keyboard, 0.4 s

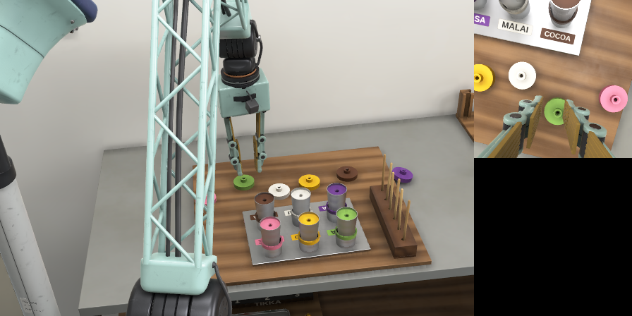R -40 955 1352, 1 100 -2, -98 1 -18, 36. Base. Camera 1047, -4 57 82, 100 7 0

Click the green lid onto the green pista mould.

> a11 f10 w14 e3
